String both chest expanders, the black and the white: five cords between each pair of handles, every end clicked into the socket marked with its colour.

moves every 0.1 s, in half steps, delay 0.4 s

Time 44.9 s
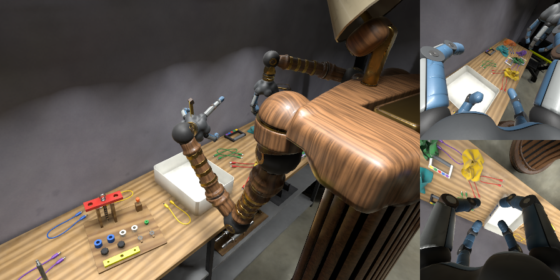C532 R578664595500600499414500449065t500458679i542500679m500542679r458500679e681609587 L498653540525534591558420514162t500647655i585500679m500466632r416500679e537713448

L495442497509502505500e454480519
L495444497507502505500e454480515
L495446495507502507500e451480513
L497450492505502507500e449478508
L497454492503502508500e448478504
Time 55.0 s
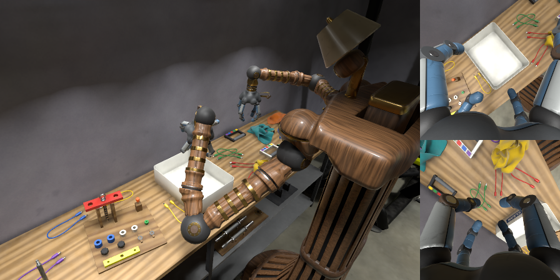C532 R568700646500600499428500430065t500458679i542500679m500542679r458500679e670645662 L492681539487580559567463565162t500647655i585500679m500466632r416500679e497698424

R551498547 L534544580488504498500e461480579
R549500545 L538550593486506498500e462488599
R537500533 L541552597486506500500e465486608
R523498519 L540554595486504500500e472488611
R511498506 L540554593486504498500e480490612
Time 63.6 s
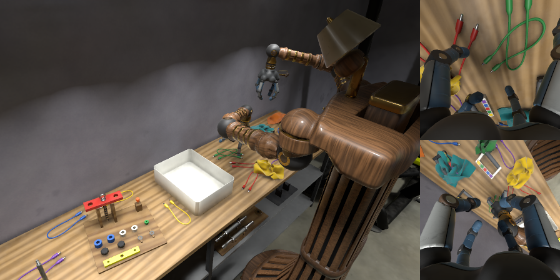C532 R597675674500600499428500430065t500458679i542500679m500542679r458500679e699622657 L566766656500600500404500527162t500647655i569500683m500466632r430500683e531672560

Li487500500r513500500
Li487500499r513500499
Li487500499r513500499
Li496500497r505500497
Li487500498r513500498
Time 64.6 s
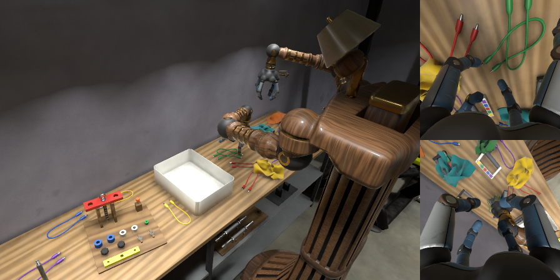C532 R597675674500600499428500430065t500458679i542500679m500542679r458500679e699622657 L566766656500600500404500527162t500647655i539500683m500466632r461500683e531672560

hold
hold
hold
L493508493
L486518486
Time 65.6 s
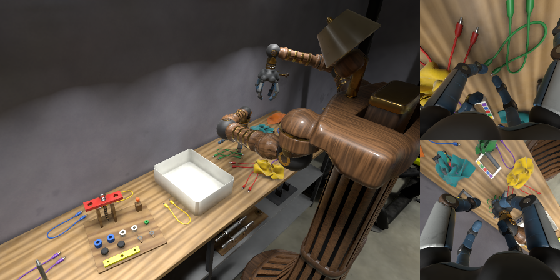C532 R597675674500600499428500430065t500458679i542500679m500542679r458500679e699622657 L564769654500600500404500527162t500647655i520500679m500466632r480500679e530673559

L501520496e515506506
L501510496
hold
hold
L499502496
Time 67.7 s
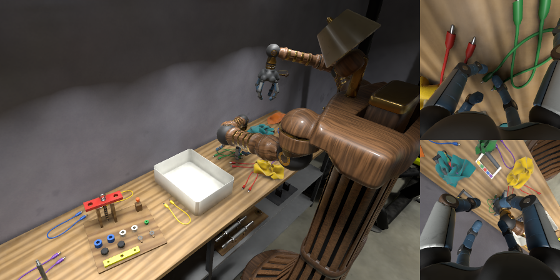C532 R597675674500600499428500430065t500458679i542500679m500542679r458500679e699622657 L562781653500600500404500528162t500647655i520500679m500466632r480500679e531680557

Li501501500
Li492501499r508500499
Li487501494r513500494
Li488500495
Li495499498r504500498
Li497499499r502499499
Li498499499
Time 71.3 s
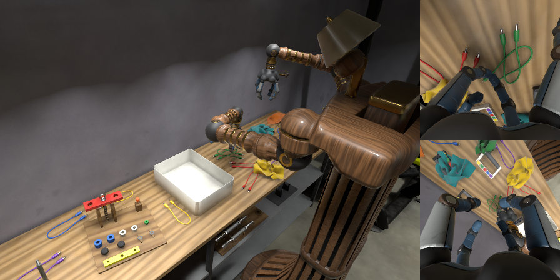C532 R597675674500600499428500430065t500458679i542500679m500542679r458500679e699622657 L549763646500600501406499535162t500647655i507500675m500466632r490499676e515671549

L466456477500504500500
L471450480498504500500
L475448479498504500500
L479446481500504500500e484472490
L481446483500504500500e487472492
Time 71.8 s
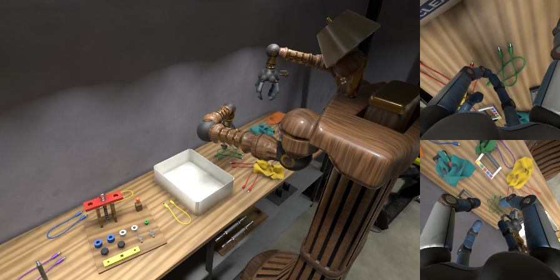C532 R597675674500600499428500430065t500458679i542500679m500542679r458500679e699622657 L537754640500600501409500541162t500647655i507500675m500466632r490499676e505666541

L481446483e489472494
L481444483500502498500e489474494
L484444484500504498500e488474490
L483446482498504500500
L486456486498502500500
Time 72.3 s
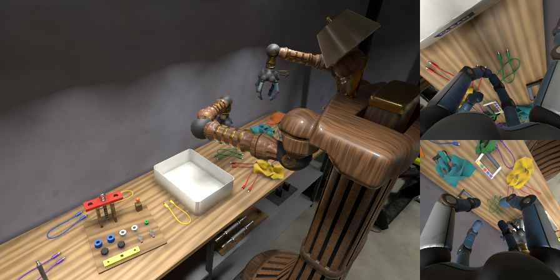C532 R597675674500600499428500430065t500458679i542500679m500542679r458500679e699622657 L530740635500600501410499545162t500647655i507500675m500466632r490499676e498658535

L490468489500502500500
L495484493
L497494496
hold
hold
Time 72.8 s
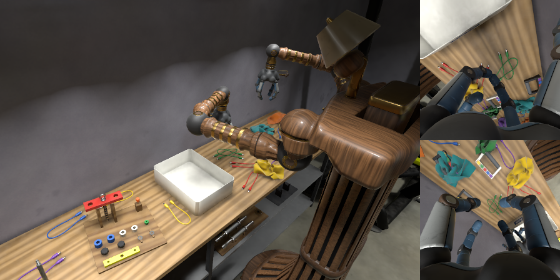C532 R597675674500600499428500430065t500458679i542500679m500542679r458500679e699622657 L525726632500600500412500547162t500647655i507500675m500466632r490499676e494651531

L501498496
hold
hold
hold
L508508503
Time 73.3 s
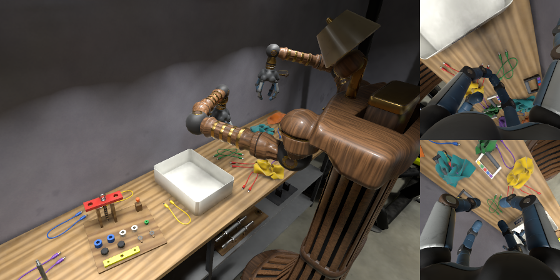C532 R597675674500600499428500430065t500458679i542500679m500542679r458500679e699622657 L524724631500600501412500547162t500647655i507500675m500466632r490499676e494650531

L519520507500498500500
L535536517500494500500
L550552527500492500500e536528541
L566568535500490500500e548534550
L574576538500490500500e557540554
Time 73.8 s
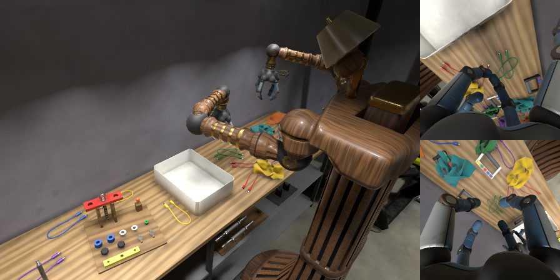C532 R597675674500600500428500430065t500458679i542500679m500542679r458500679e699622657 L526726632500600500412500547162t500647655i507500675m500466632r490499676e494650531

L577580539502490500500
L577580541502488500500
L577580541502488502500
L577578541502490502500e583544552
L570568536502490500500e580534549
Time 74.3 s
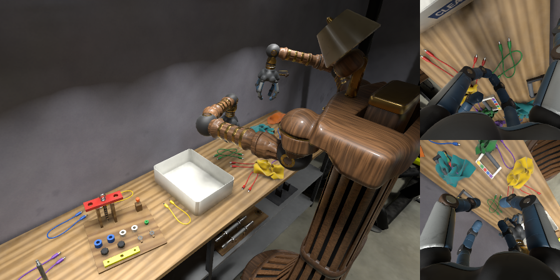C532 R597675674500600499428500430065t500458679i542500679m500542679r458500679e699622657 L542743641501600499408501540162t500647655i507500675m500466632r490499676e505658543

L561556529502492500500
L541538520504494501500
L524522511504496501500
L508506503
hold
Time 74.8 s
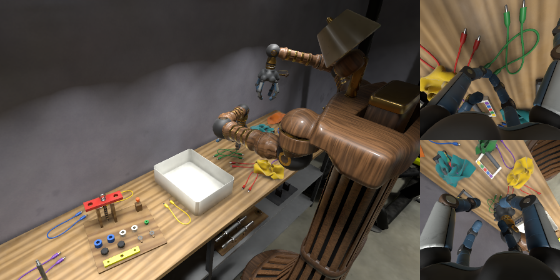C532 R597675674500600500428500430065t500458679i542500679m500542679r458500679e699622657 L562765653501600498405501530162t500647655i507500675m500466632r490499676e525670557

L500498498
hold
hold
hold
hold
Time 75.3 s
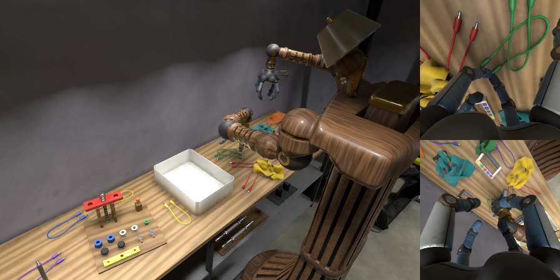C532 R597675674500600500428500430065t500458679i542500679m500542679r458500679e699622657 L567769656500600500404500528162t500647655i507500675m500466632r490499676e532674560

hold
Li511500503r490501503
hold
Li511500504
Li507500503
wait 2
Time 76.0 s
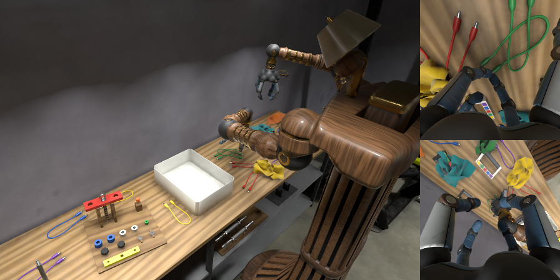C532 R597675674500600499428500430065t500458679i542500679m500542679r458500679e699622657 L567769656500600500404500528162t500647655i508500675m500466632r489499676e532674560

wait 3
L499506490500502500500
L496516484500504500500
L493528481500506500500
L493536481500508500500
L494536485502506500500
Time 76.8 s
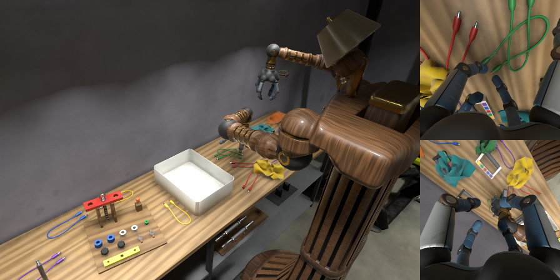C532 R597675674500600499428500430065t500458679i542500679m500542679r458500679e699622657 L567769656500600500404500528162t500647655i520500679m500466632r480500679e532674560

L497530490
L499522496
L500516498500500500500e517504508
L499508496
hold
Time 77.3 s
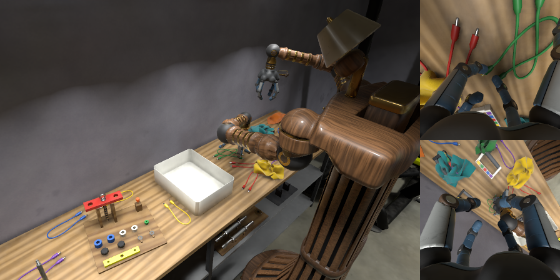C532 R597675674500600499428500430065t500458679i542500679m500542679r458500679e699622657 L566778652500600500406500533162t500647655i520500679m500466632r480500679e531678557

hold
L500502498i501500500
L500504498
hold
Li501501500
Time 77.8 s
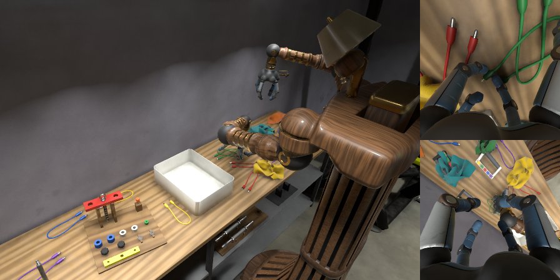C532 R597675674500600499428500430065t500458679i542500679m500542679r458500679e699622657 L566782652500600500406500533162t500647655i519500679m500466632r480500679e532680557

Lr499500501
Li501502501r498500501
Li492501499r508500499
Li489501496r512500495
hold
L501502496i496500499r505500497
Li497500499
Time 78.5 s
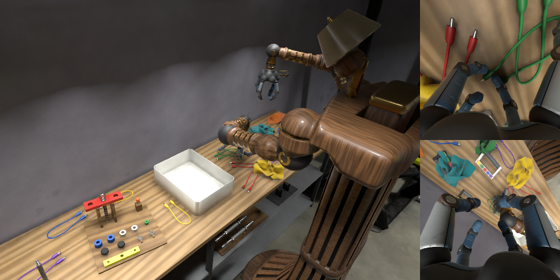C532 R597675674500600499428500430065t500458679i542500679m500542679r458500679e699622657 L566782652500600500406500533162t500647655i520500678m500466632r481500679e532680557

Li498500500r504500498
Li499500500
hold
hold
hold
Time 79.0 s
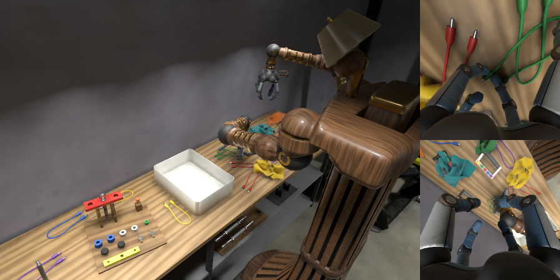C532 R597675674500600499428500430065t500458679i542500679m500542679r458500679e699622657 L566782652500600500406500533162t500647655i515501678m500466632r485500678e532680557

hold
L501500496
L501498496
hold
L500498498
Lr506500497
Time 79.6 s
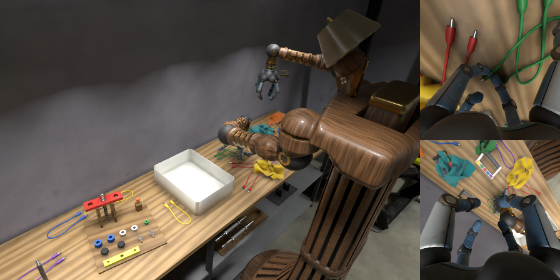C532 R597675674500600499428500430065t500458679i542500679m500542679r458500679e699622657 L566782652500600500406500533162t500647655i515501678m500466632r485500678e532680557

Lr508500497
L501498496r508500496
Li489499496r512500495
Li484499491r516500490
hold
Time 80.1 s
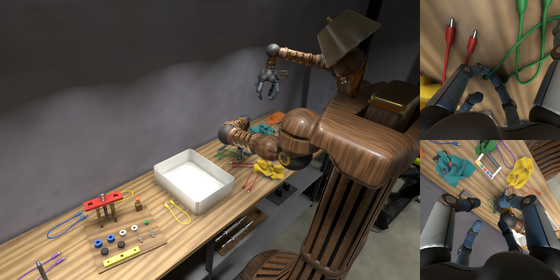C532 R597675674500600499428500430065t500458679i542500679m500542679r458500679e699622657 L566782652500600500406500533162t500647655i516501679m500466632r486500678e532680558

Li484499490
hold
hold
hold
hold
hold
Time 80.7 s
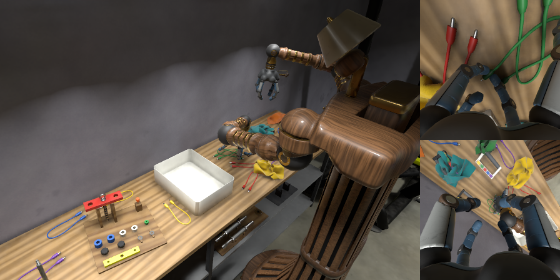C532 R597675674500600499428500430065t500458679i542500679m500542679r458500679e699622657 L566782652500600500406500533162t500647655i515500679m500466632r488500677e532680557

hold
L500486498
L500472498
L499462496
L499458496
L499460496
L502468498
L500482498
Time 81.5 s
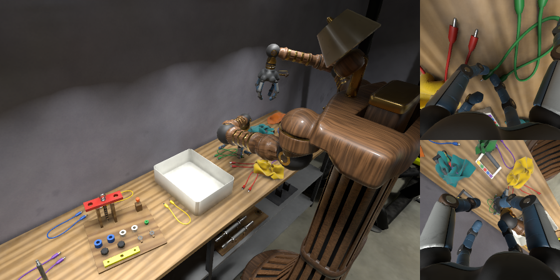C532 R597675674500600499428500430065t500458679i542500679m500542679r458500679e699622657 L566778652500600500406500533162t500647655i515500679m500466632r488500677e531679557

hold
hold
hold
hold
hold
